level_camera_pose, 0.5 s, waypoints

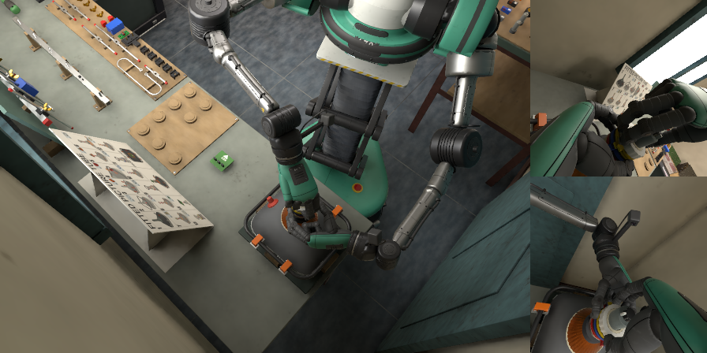R 84 887 378, -1 100 0, 40 0 -92, 42, tips 15 19 124, 24 76 126, 6 77 125, -10 40 61, -21 40 55. L 87 916 371, -46 9 89, 87 -19 46, 45, tips 15 -18 124, 24 -77 126, 7 -78 125, -10 -43 56, -22 -42 50. Base. Camera 1152, 0 90 44, 100 0 0
R521722344499600500540500408042t500500500i500500500m500500500r500500500l500500500 L522729343454509589587481546045t500500500i500500500m500500500r500500500l500500500 B500500500

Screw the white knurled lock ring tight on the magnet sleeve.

R521722344500600500442500418028t501518496i498489498m500489497r500501496l500501497 L522729343455508589587480545030t501482497i498509499m499512497r500501500l501501500 B500500501
